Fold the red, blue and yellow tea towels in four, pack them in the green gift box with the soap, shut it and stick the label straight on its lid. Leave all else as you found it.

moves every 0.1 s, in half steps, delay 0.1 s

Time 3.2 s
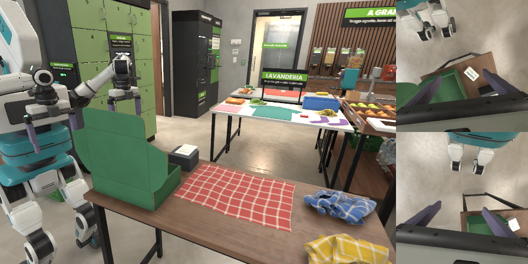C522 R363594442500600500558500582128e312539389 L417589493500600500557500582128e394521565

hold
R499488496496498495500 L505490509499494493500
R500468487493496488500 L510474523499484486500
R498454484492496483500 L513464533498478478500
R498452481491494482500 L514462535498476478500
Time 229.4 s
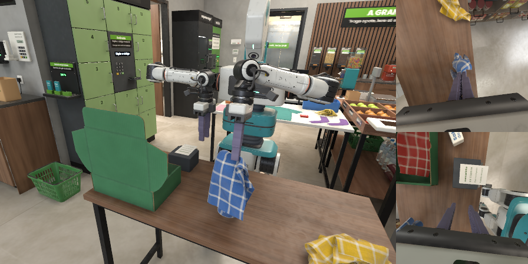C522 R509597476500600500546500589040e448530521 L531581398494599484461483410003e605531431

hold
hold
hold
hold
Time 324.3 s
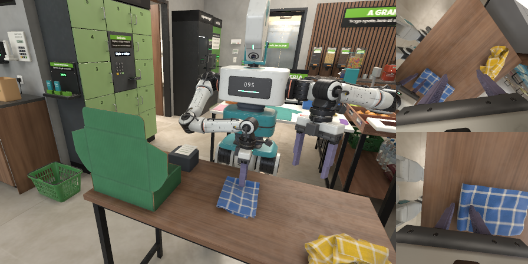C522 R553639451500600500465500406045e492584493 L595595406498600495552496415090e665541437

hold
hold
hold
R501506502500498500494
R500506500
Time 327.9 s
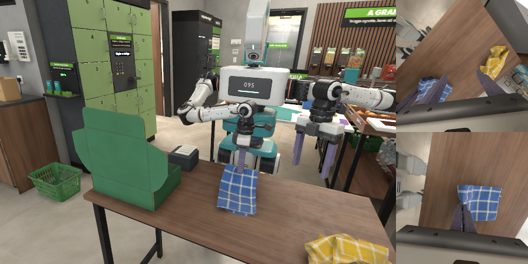C522 R546618442499600501474500403004e490572487 L595595406498600495552496415090e665541437

R478448482502490499500e484440490
R480450480502488499500e482436494
R480450480500488500500e483432495
R478448482500490500500e486440498
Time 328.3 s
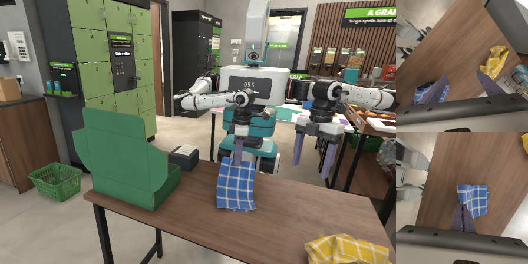C522 R541607438500600501483501402004e486557485 L595595406498600495552496415090e665541437

R480448480500490500500e494452499
R478450482500488500500e493450501
R469454486499484498500e483458508
R460462491499478498500e475472514
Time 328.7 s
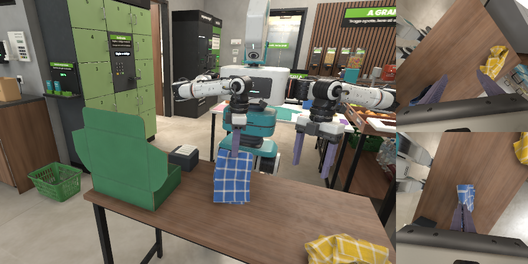C522 R535594433500600500493500400004e483542485 L596595406498600495552496415090e665541437

R455462492499474498500e475462514 Le500500500
R455462492499474498500e475460517
R457462493499474498500
R457464493499474498500
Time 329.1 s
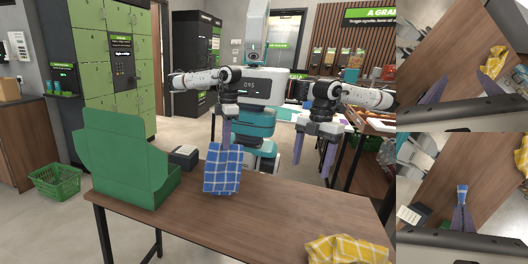C522 R527587432502600500511499401004e478536488 L595595406498600495552496415090e665541437

R455462492499474498500
R455462492499474498500e484474515
R457464493497476500500e484462518
R457464493497476500500
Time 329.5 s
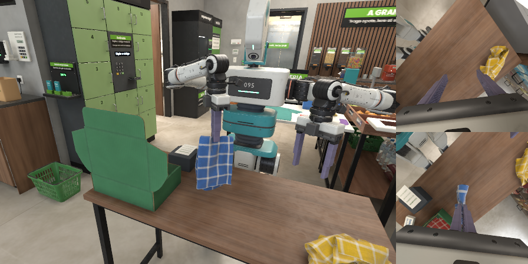C522 R517579430503600499530498405004e474532491 L595594406498600495552496415090e665541437

R455462492499474498500
R457464493499474498500
R455476497499474498500
R452484500496472498500
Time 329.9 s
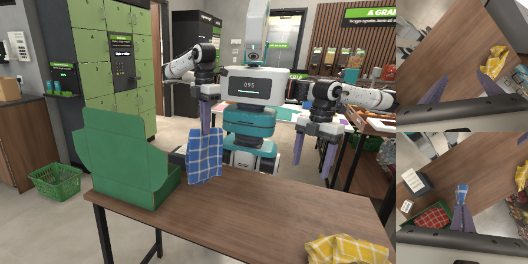C522 R506570429505600498550496414004e471527494 L595595406498600495552496415090e665541437

R450488501496472498500
R451490503496474498500
R453492501496474498500
R453490501496472498500
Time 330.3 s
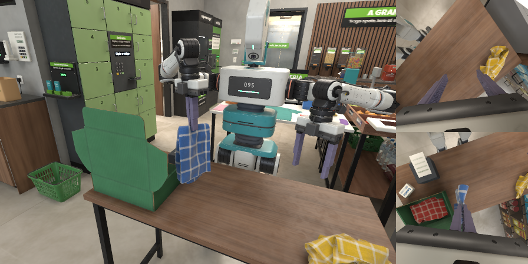C522 R496568429508600496565492424004e467527497 L595595406498600495552496415090e665541437

R453490501496472498500
R451490503496474498500
R451490503498474497500
R453490501498474497500
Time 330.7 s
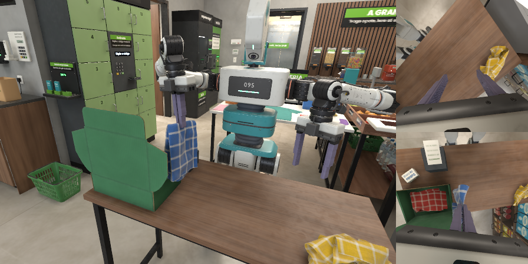C522 R484566430511599496580488442004e463527501 L595595406498600495552496415090e665541437

R460494501496480498500
R467500503496488498500
R468504505496492498500e485500517
R468504505498494497500e486498518
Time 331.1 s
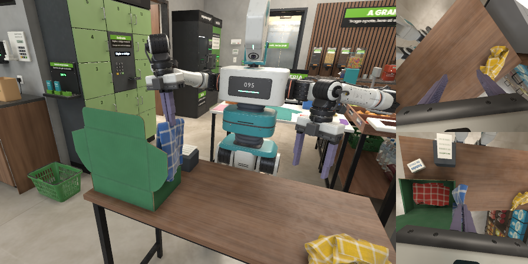C522 R476566430514599494586485451004e461528503 L595595406498600495552496415090e665541437

R469502506498494497500
R471504505498492497500
R470504503498492497500
R472504504499494498500
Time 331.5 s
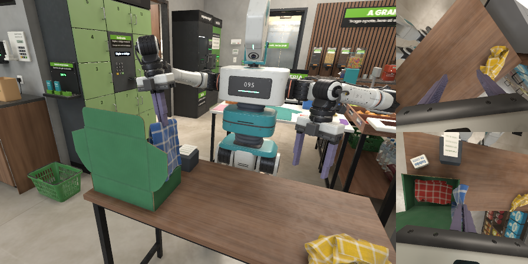C522 R470566431517598493588482456004e459528505 L595595406498600495552496415090e665541437

R482502504
hold
hold
hold
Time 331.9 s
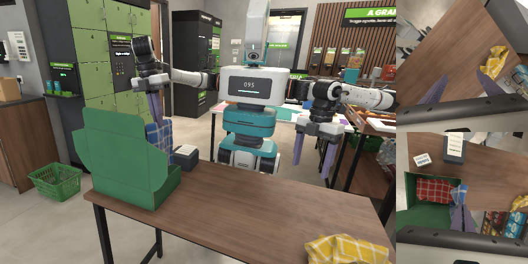C522 R467566432517598493589482457004e458528506 L595595406498600495552496415090e665541437

R502500499499498498500
hold
R500500500500500500500
R494500502500500500500
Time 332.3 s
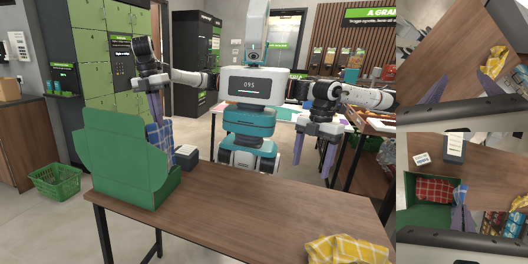C522 R467566432518598493589481458004e458528506 L595595406498600495552496415090e665541437

R482502504499496498500
R477504503498494497500
R487502503
hold
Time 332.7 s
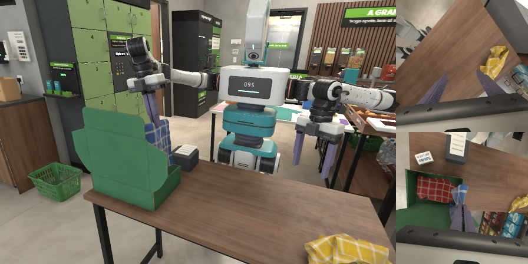C522 R463567432519598492589479461004e458529507 L595595406498600495552496415090e665541437

hold
hold
hold
hold
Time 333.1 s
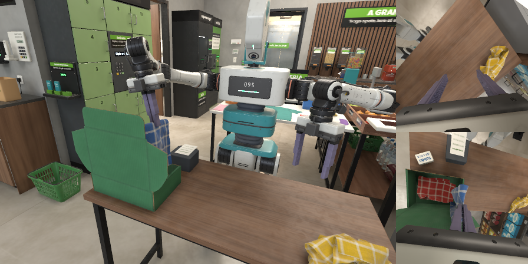C522 R463567432519598492590479461004e457529507 L595595406498600495552496415090e665541437

R500500500
hold
hold
hold
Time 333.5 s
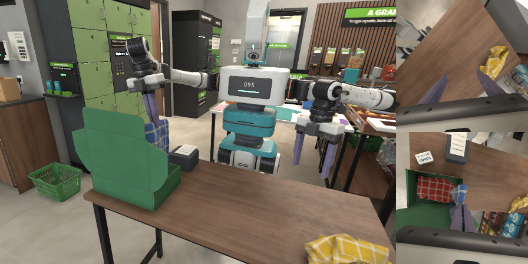C522 R463567432519598492590479461004e457529507 L595595406498600495552496415090e665541437

hold
hold
hold
hold
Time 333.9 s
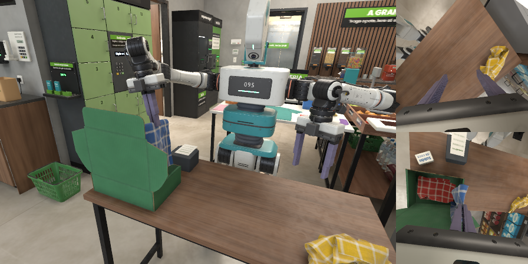C522 R463567432519598492590479461004e457529507 L595595406498600495552496415090e665541437

hold
hold
hold
hold
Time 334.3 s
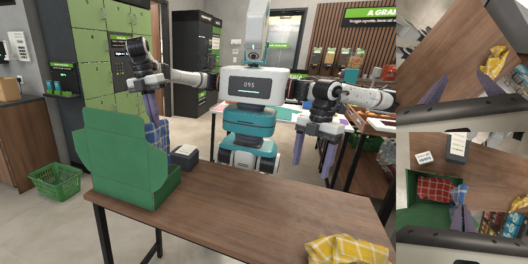C522 R463567432519598492590479461004e457529507 L595595406498600495552496415090e665541437

hold
hold
hold
hold
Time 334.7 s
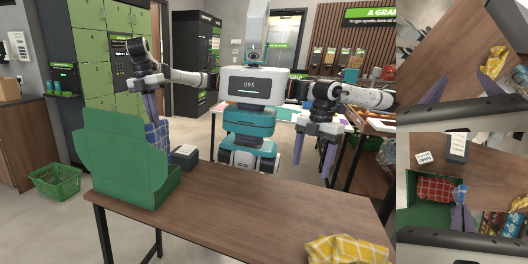C522 R463567432519598492590479461004e457529507 L595595406498600495552496415090e665541437

R502514499
R503528498499500498500
R503534498498500497500
R503532498
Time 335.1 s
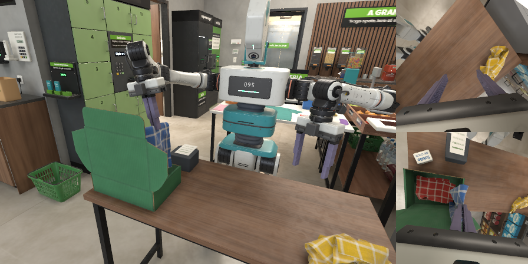C522 R464571432520598492589479460004e457531507 L595595406498600495552496415090e665541437

R504532499498498497500
R504532499
R500530500498500497500
R497528500499500496500
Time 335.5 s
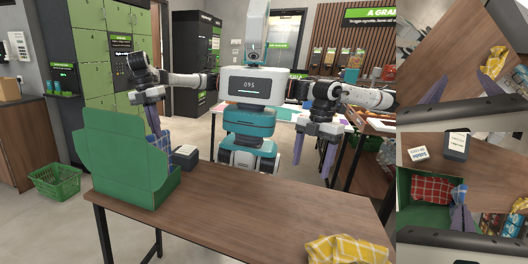C522 R465578432522597490589476462004e454536509 L595595406498600495552496415090e665541437

R496526501499500496500
R497526502498500497500
R497526502496500495500
R494526502498500494500
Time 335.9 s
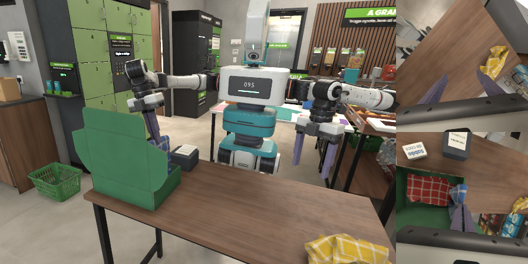C522 R464585432525596489588472462004e452541512 L595595406498600495552496415090e665541437

R487524505498500494500
R481520508496500495500
R477518510495500494500e486508521
R477518510495500494500
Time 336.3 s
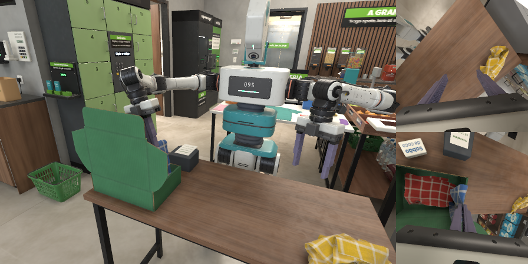C522 R460590434530594486587467462004e450543515 L595595406498600495552496415090e665541437

R477520510495500494500
R477520510495500494500
R475520510496502495500
R473522511496502495500
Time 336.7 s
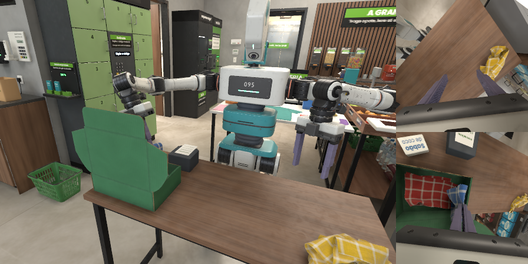C522 R455594436534593483585462463004e448546519 L595595406498600495552496415090e665541437

R473522511495500497500
R473522514495500497500
R473522514495502497500
R471522512495502497500
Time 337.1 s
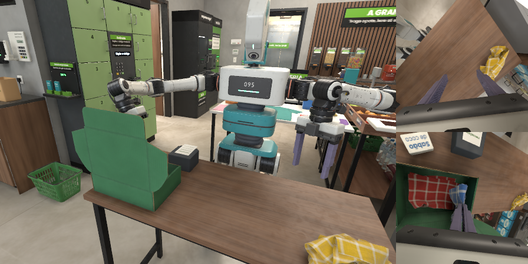C522 R449599439536591479583458464004e446549524 L595595406498600495552496415090e665541437

R473524511
R473526511497502500500
R475526510496502501500
R476526511
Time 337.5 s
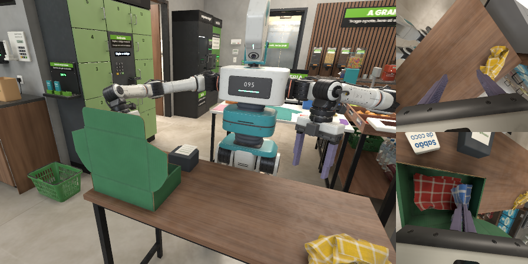C522 R443605441537590476583456464004e445552527 L595595406498600495552496415090e665541437

R474526513497502502500
R473526511
R475526510496502501500
R475526510
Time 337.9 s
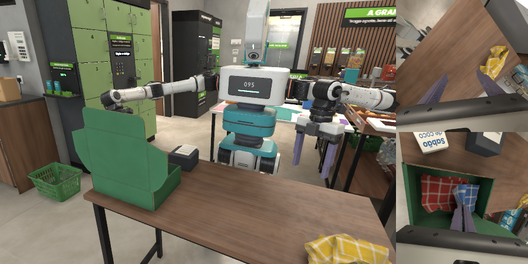C522 R438610443536590474583457464004e444554529 L595595406498600495552496415090e665541437

R474528513497502502500
R476526511
R477524510498500504500
R481522508501500507500
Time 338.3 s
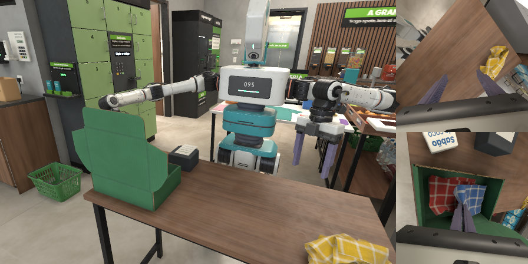C522 R432616446534590472583457464004e444556531 L595595406498600495552496415090e665541437

R482522509502500509500e497498505
R483522508502500506500e499496506
R481520508501502507500
R481520508501502507500
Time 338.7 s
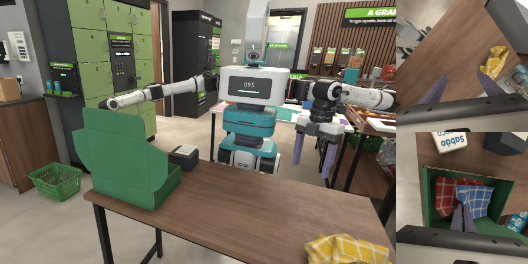C522 R428621447529591472585462463004e444556532 L595595406498600495552496415090e665541437

R482522509501500507500
R482522509503500508500
R481520508502500509500
R482520506501500507500
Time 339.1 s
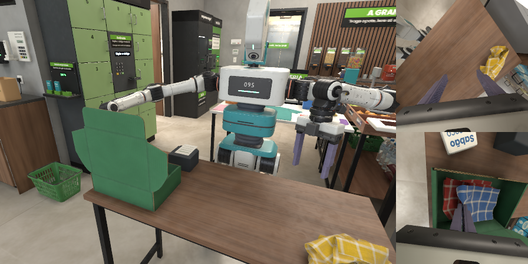C522 R424625449524593473587467462004e444557533 L595595406498600495552496415090e665541437

R489512506
hold
hold
R500500500
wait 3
